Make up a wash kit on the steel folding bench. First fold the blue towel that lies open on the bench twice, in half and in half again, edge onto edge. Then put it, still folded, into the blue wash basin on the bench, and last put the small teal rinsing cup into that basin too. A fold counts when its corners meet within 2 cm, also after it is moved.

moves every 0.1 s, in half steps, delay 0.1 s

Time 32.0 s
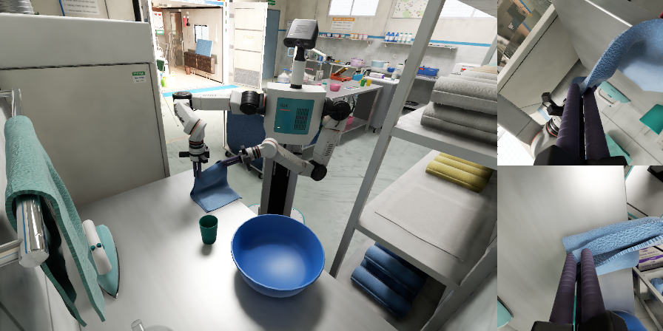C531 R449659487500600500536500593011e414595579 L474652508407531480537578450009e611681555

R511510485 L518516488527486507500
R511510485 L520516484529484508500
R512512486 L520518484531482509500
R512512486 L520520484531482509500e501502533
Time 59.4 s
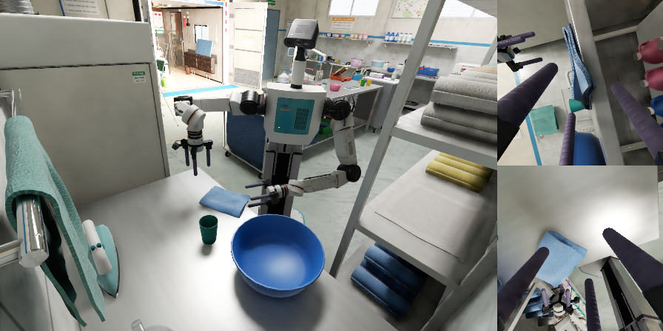C531 R448649489501600499411501545098e415601580 L509681480404509474509600502096e656676544

R433482530 L470502494e464508492
R452486521 L474502494e470506494
R476490511 L486498496e480504496
R493496506502500501503 Le492502499
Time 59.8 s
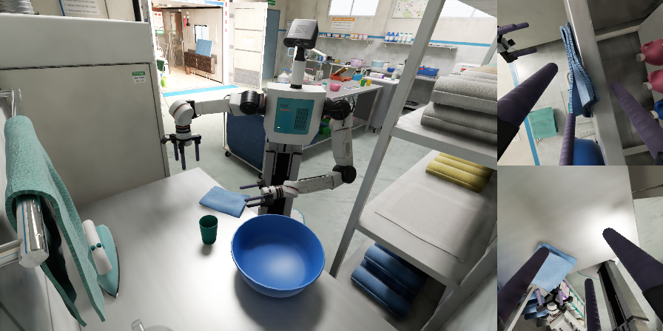C531 R433645495500600499411501546098e417609588 L502681478404509474509600502096e649677543

hold
hold
hold
hold
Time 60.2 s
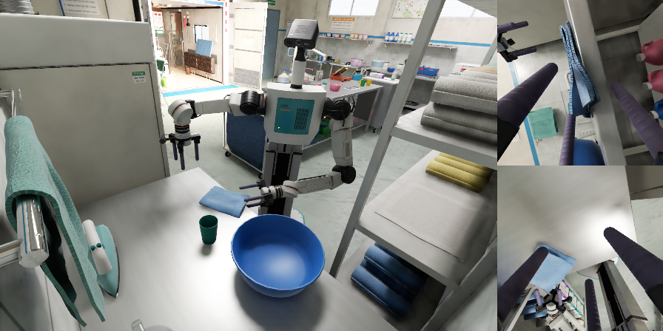C531 R433645495500600500411500546101e417608588 L502681478404509474509600502096e649678543

hold
L502494501500500500476
R504496502 L502490501500500500460
L501488503499500502460
L501488503499500502460
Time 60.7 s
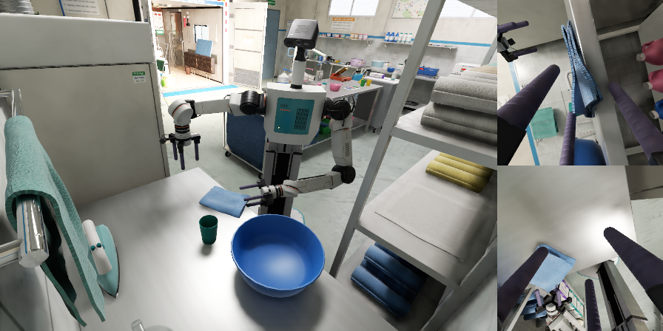C531 R433645495500600500411500546101e417608588 L502680478404509474509600502089e648678543

L502490501500500500473
hold
hold
hold
L503498503500500500490
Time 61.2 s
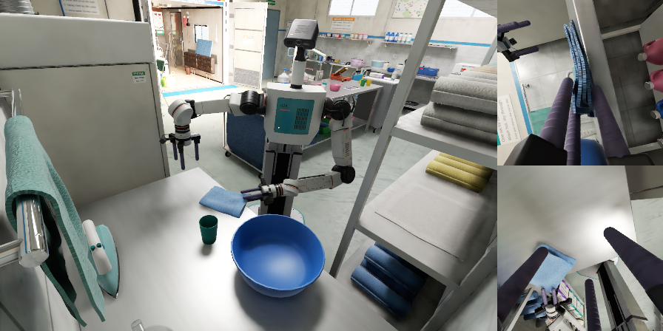C531 R433645495500600500411500546101e417608588 L502679478404509474509600502036e648678543

L503498503500500500490
L502498501500500500497
hold
hold
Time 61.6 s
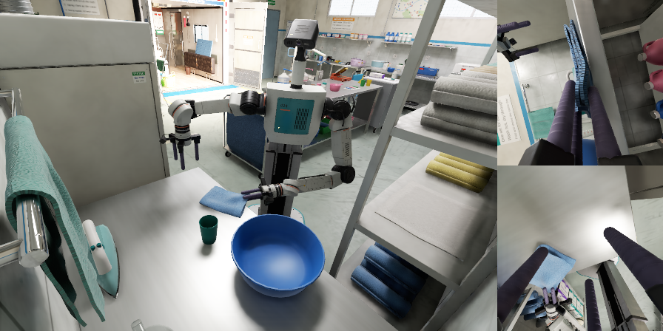C531 R433645495500600500411500546101e417608588 L502679478404509474509600502024e648678543

hold
L501498503500500500490
hold
hold
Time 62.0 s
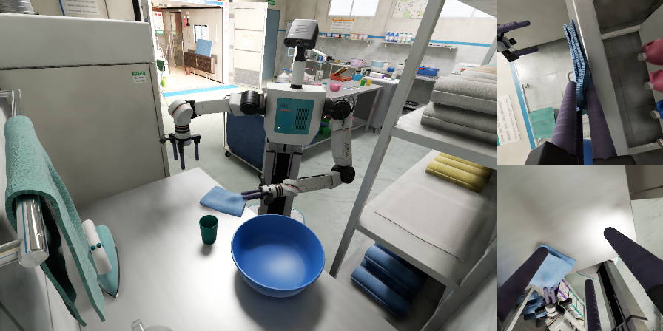C531 R433645495500600500411500546101e417608588 L501679478404509474509600502019e648678543

L504498502
L504498502500500500494
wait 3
L495478502500500494500
L491460501504500486500
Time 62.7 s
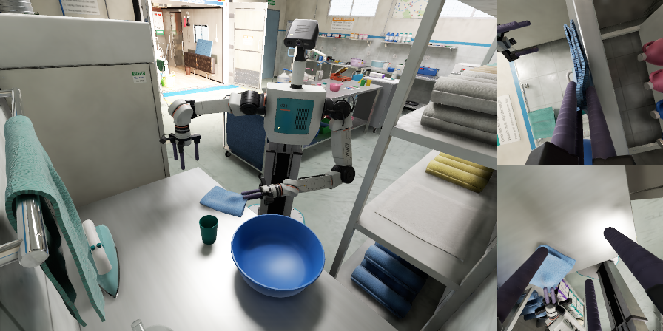C531 R433645495500600500411500546101e417608588 L502679478404509474509600502018e648678543

L491452496506500481500
L491448496505500478500
L491446496505500478500
L490442494507498479500e460490451
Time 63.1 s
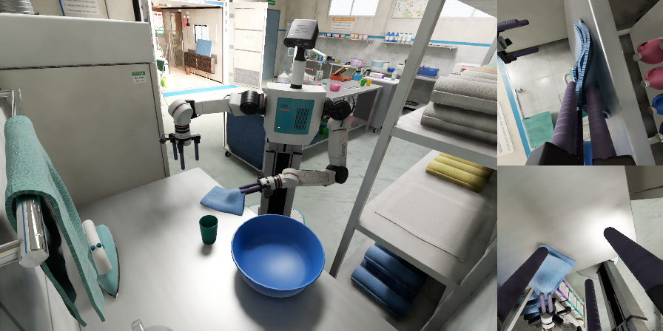C531 R433645495500600500411500546101e417608588 L499669477406522475521598505018e639680546

L488436493507496479500e457482437
L487434495506496476500e442480437
L485430494506496474500e431476436
L485428494508494475500e424468433
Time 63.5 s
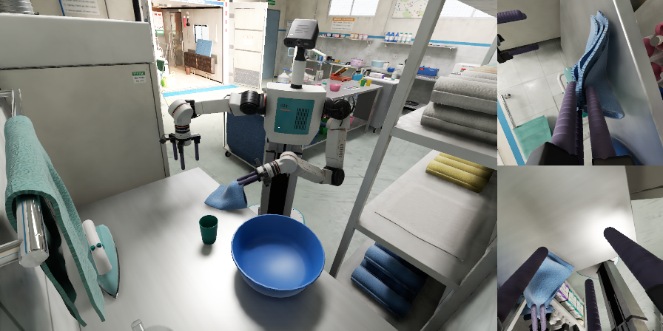C531 R433645495500600500411500546101e417608588 L496656475411538474536593510018e629678535

L488426493507492477500e423460431
L491426490507492477500e424452433
L496426488507492479500e427446437
L502426486508490482500e431444443
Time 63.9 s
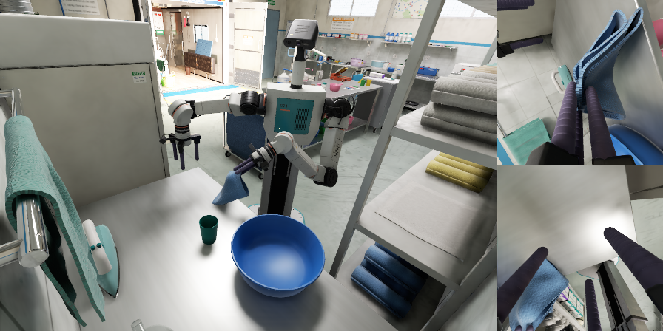C531 R433645495500600500411500546101e417608588 L493640473420554472551584518018e613669520

L507424483507486483500e433442448
L510422482507486483500e437438454
L513426479506486485500e442436458
L514428478505484487500
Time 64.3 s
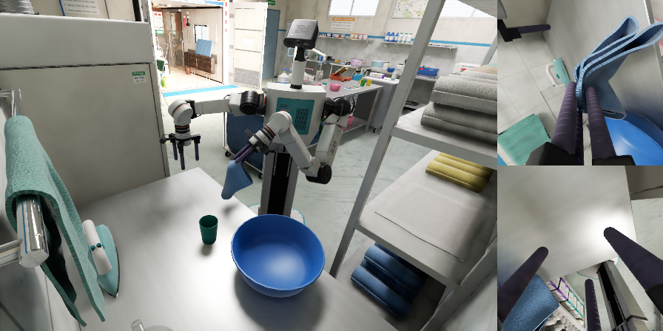C531 R433645495500600500411500546101e417608588 L493624469431565469559576527017e598657509

L520432474505482489500e481426442
L523438471504480491500e514414426
L530444465503478493500e536412424
L531448463503478497500e542412431
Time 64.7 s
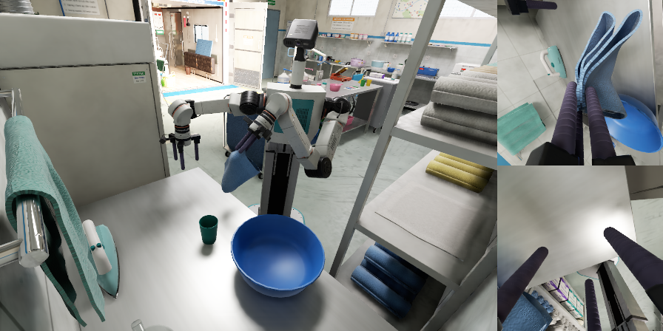C531 R433645495500600500411500546101e417608588 L497610463441572463561570538017e595641497

L529456467503482499500e540422445
L524466473503486499500e534434460
L514478486503492499500
L508492497500496500500
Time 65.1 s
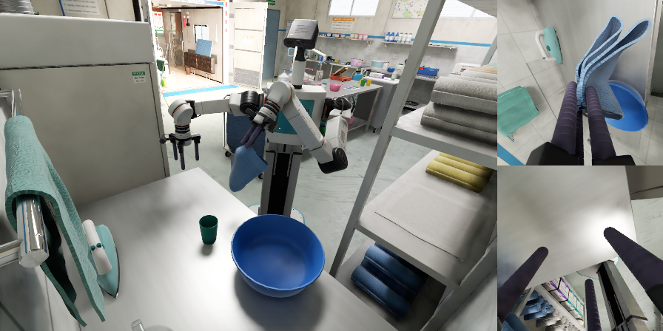C531 R433645495500600500411500546101e417608588 L502600455448574457557567548017e604624484

hold
L501498503
hold
hold
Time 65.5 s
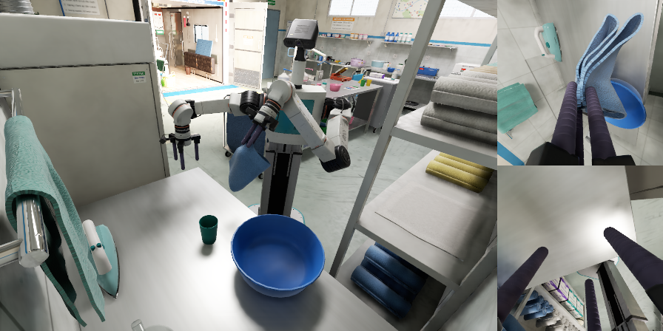C531 R433645495500600500411500546101e417608588 L503600455449574456556567548017e604622483

hold
hold
hold
hold
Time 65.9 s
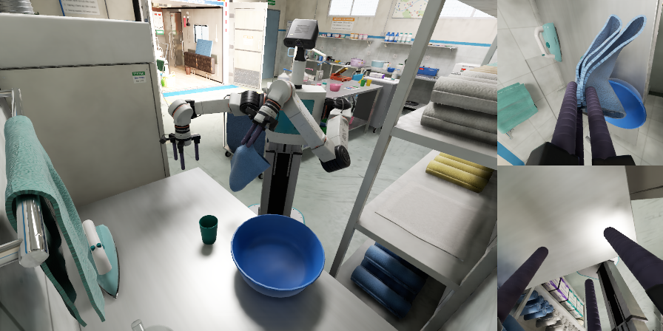C531 R433645495500600500411500546101e417608588 L503600455449574456556567548017e604622483

hold
hold
hold
hold
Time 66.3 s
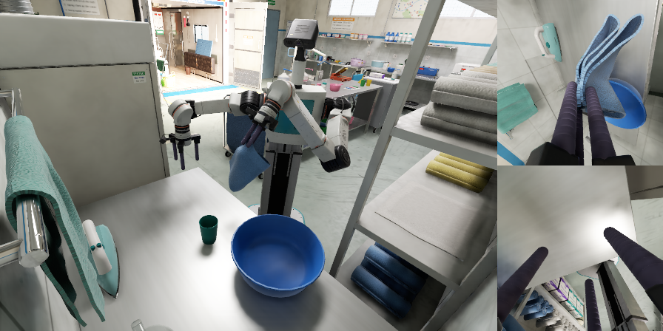C531 R433645495500600500411500546101e417608588 L503600455449574456556567548017e604622483

hold
hold
hold
hold
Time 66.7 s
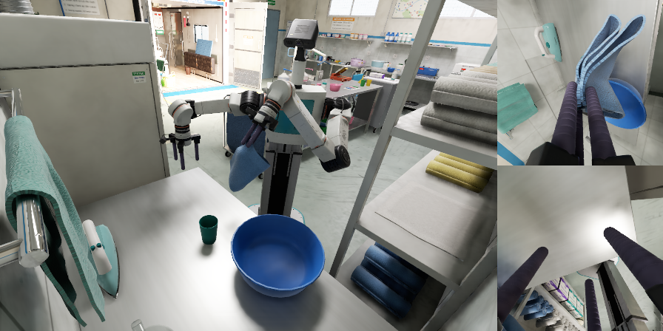C531 R433645495500600500411500546101e417608588 L503600455449574456556567548017e604622483

hold
hold
L508500497499506491500e511478489
L514500488499512482500e525450478
L517500481499518478500e533432473
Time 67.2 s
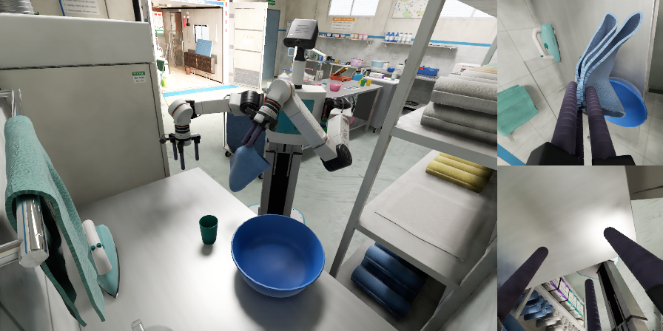C531 R433645495500600500411500546101e417608588 L503600454451576457561565546017e605620482

L517502479498522473500e532422475
L520502478497522471500e528418479
L521502476496524472500e521422485
L520502478496526474500
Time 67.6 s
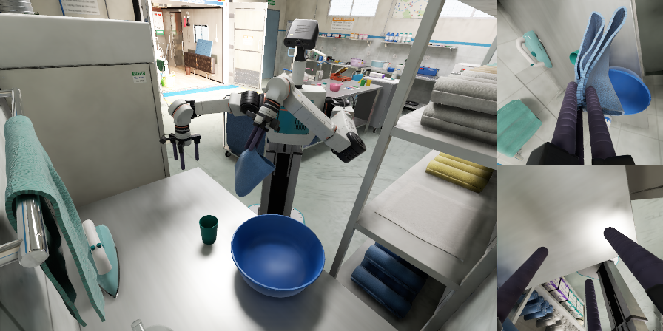C531 R433645495500600500411500546101e417608588 L507601448461584462579551534017e613604477

L521500476496526474500
L521502476495528476500
L518502477495530476500e486494503
L520502478494530478500e486498503
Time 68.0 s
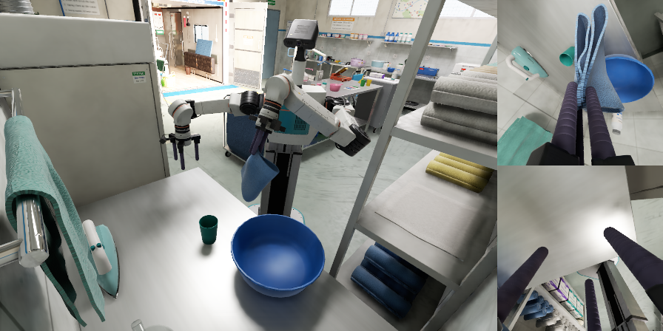C531 R433645495500600500411500546101e417608588 L511602443470589466592536514017e614595476

L520500478493530480500e496486500
L522500474493530480500e503474499
L522500474492532482500e498482499
L521498476492532482500e493496501
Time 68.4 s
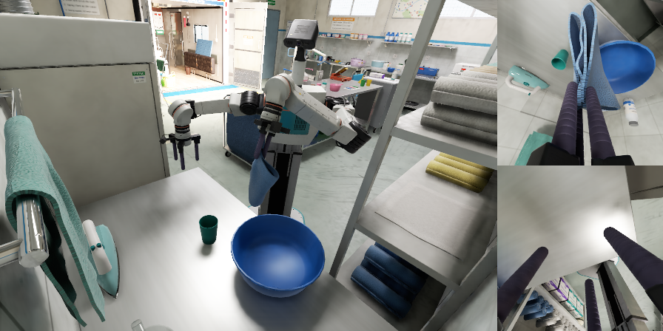C531 R433645495500600500411500546101e417608588 L515603437477592469597521491017e613592476

L521502476492532482500
L520502474494532484500e498490499
L522500473492532484500e502488501
L524498473492532484500
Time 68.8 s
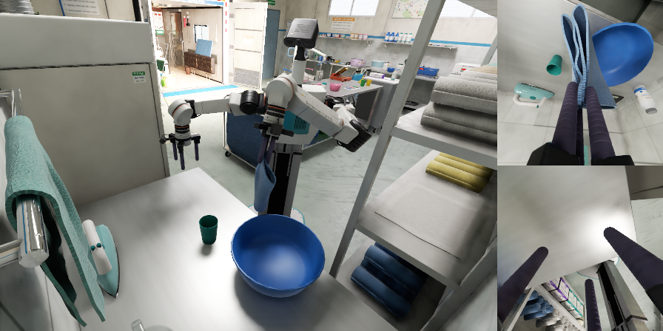C531 R433645495500600500411500546101e417608588 L519603430482593469594507466016e613590476

L522500473492534484500
Re499498497 L521498470491534485500e500492500
L522500473493532486500e504492500
L523500471494532484500
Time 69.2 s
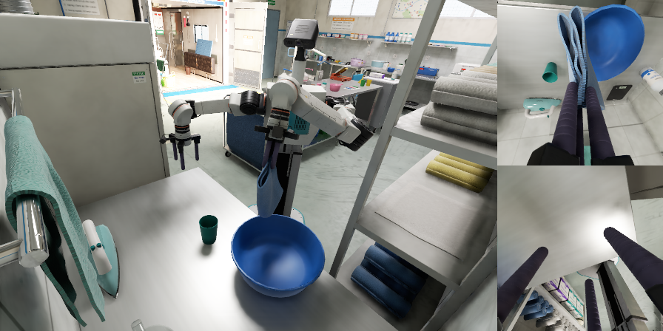C531 R433645495500600500411500546101e417608588 L522604425485594468584495446016e614589476

L524500469492534484500
L523502466492534484500
L523504466492532484500
L523504466492532484500
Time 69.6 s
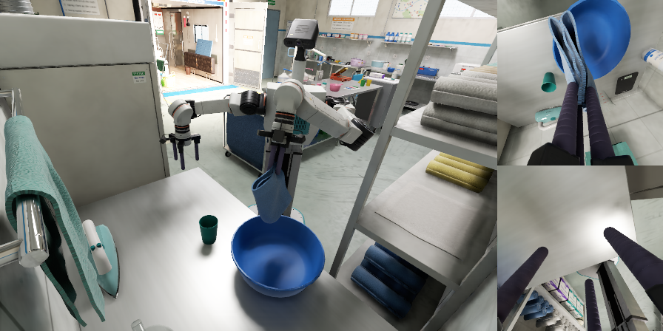C531 R433645495500600500411500546101e417608588 L528605416489594467564481425016e615589476

L524504464492532484500e496494500
L522504464492532482500
L522506464491532481500
L520512463491532481500
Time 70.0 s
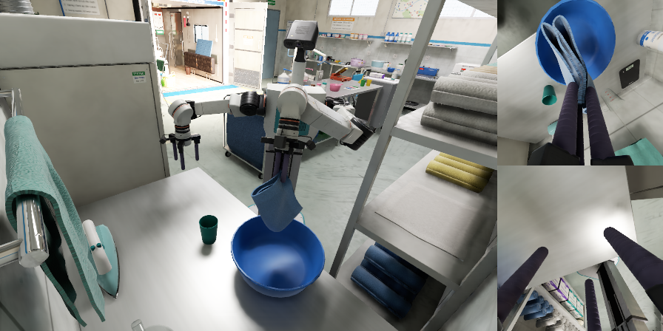C531 R433645495500600500411500546101e417609588 L532606407493593464541470414016e614588476

L519524460492530482500
L513538458492530482500e478522501
L509550458491530481500e475528503
L506550466492524482500
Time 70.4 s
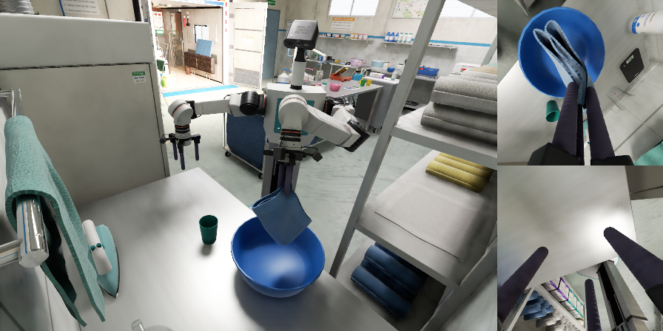C531 R433645495500600500411500546101e417609588 L535612399497592461518462409016e612590476

L504540476493518486500
L503522488
hold
L503496503500502500500
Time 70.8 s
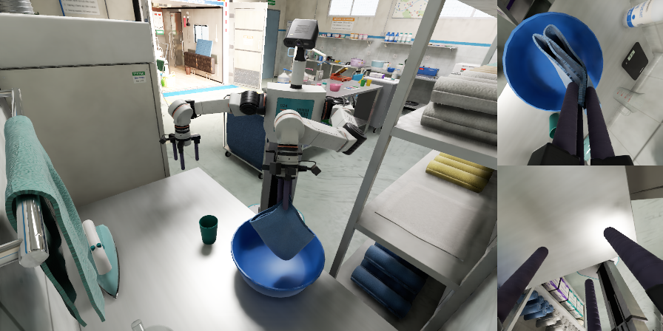C531 R433645495500600500411500546101e417608588 L535621393501591458502458409016e610594477

hold
hold
hold
hold
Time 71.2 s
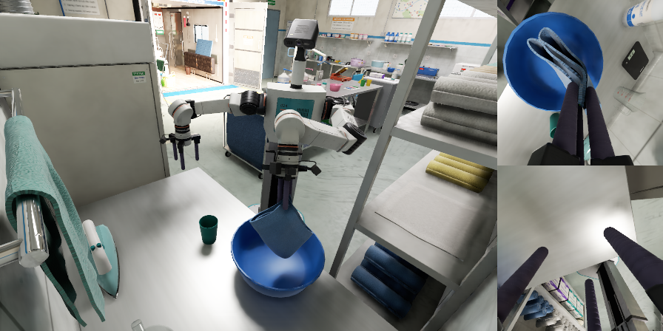C531 R433645495500600500411500546101e417608588 L535621393501591458501458409016e610594477

L505496504
hold
hold
L503496503
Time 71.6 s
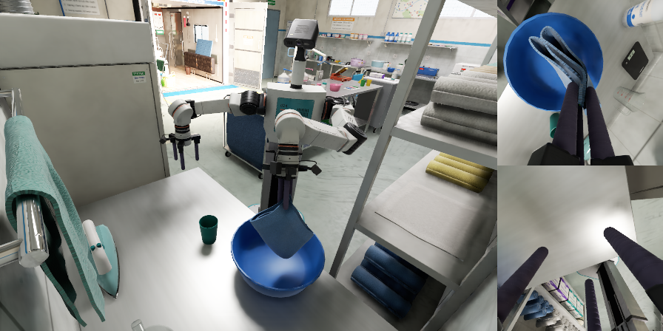C531 R433645495500600500411500546101e417608588 L535621393501591458502458409016e610594477

hold
hold
hold
hold
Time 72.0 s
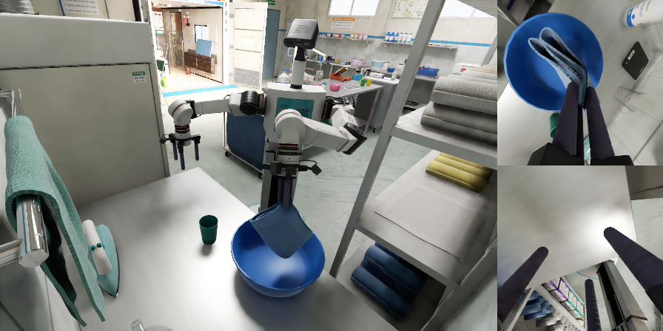C531 R433645495500600500411500546101e417608588 L535621393501591458502458409016e610594477

hold
hold
hold
hold
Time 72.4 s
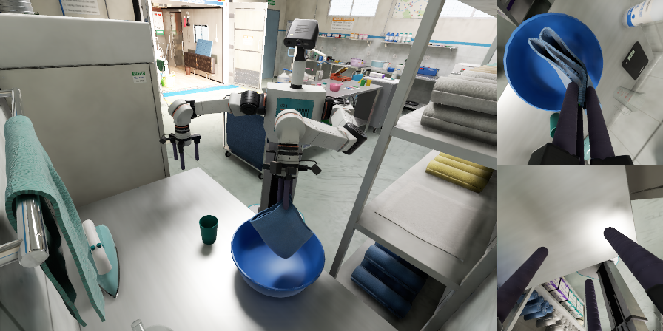C531 R433645495500600500411500546101e417608588 L535621393501591458502458409016e610594477

L503508488495500502500
L505516472490500502500
L508522464488502504500e500520500
L508522464485502505500
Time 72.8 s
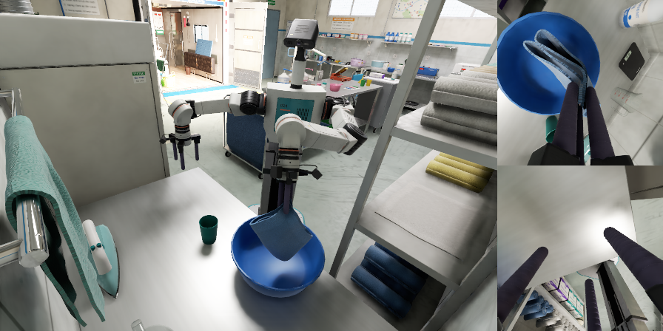C531 R433645495500600500411500546101e417608588 L536623390500589455502455411016e610594477

L507526468486500503500
L505524472488500502500
L505526478488500502500
L507528483490502502500
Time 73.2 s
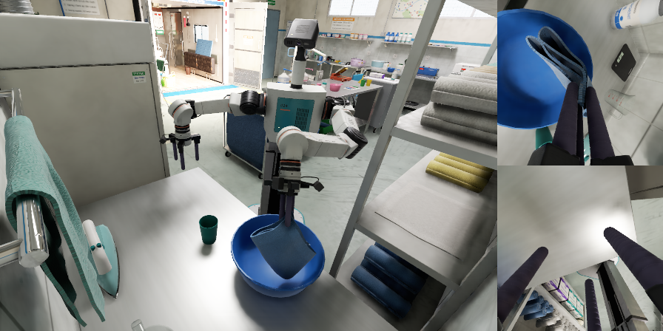C531 R433645495500600500411500546101e417608588 L536630381498584446503447416016e612598476

L506528492493500501500e505526504
L503528499494500500500
L498530514498498499500
L499526528503496499500
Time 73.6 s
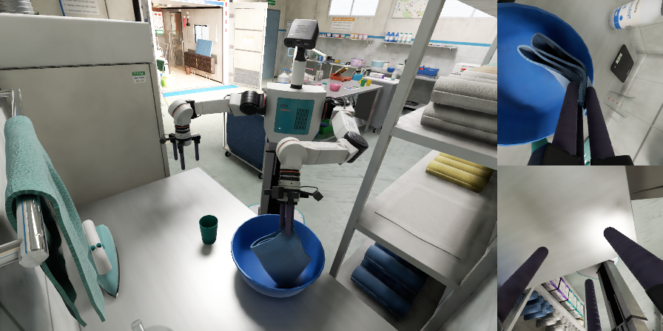C531 R433645495500600500411500546101e417609588 L537637379498582442503442418016e614603477

L498524536505496498500
L496524540505496498500e498520506
L497524544507496499500e496522505
L497524544507496499500e496520505
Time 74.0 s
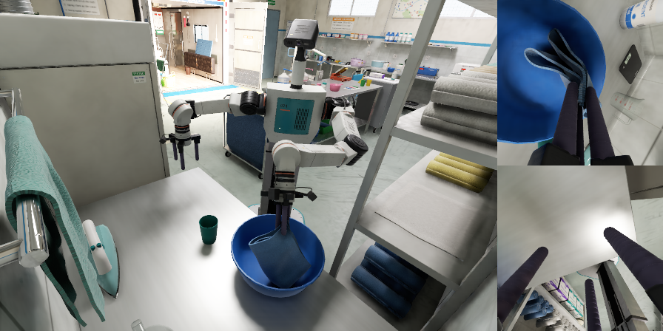C531 R433645495500600500411500546101e417608588 L536642386500583445504445417016e615607477

L496522546507496499500
L496522546507496499500
L497528544509496499500
L496532540509494499500e489518506
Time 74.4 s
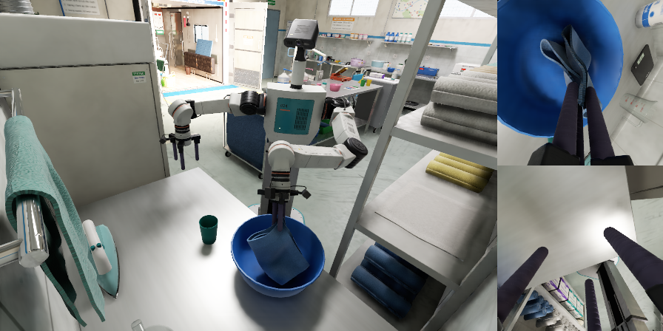C531 R433645495500600500411500546101e417608588 L534648395502586449506449414016e617611478

L497534538509494499500e486522507
L495534537509494499500e484520506
L496536535509494499500
L498536532511496500500
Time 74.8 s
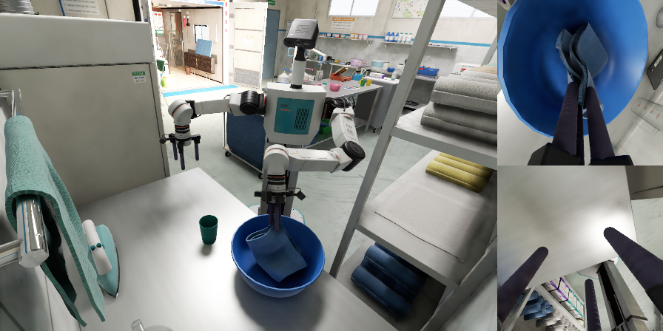C531 R433645495500600500411500546101e417608588 L533657404505590456510455411016e616615479

L500536526510496502500
L500538522510496502500e489516506
L501536518510496502508e486518507
L501534513510496502500e486516507
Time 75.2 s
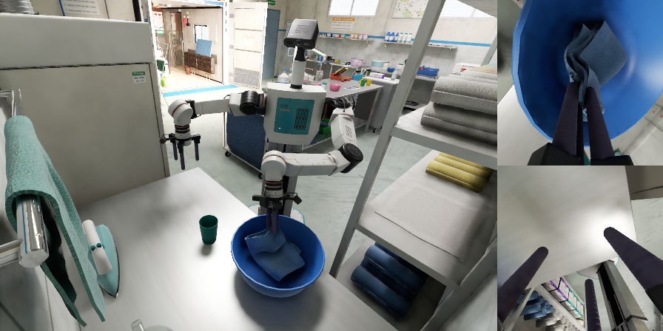C531 R433645495500600500411500546101e417608588 L532665409505593463513462408016e615618480

L502532505
L503528499504498502500
L502522494504500502500
L505520493
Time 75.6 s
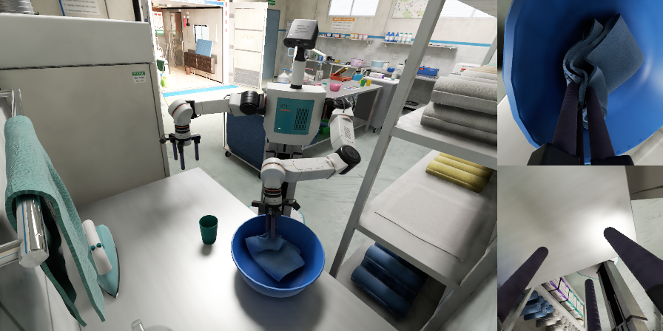C531 R433645495500600500411500546101e417608588 L532672410505594467515466407016e614621481

L504512495
L503502499500500500500
hold
hold
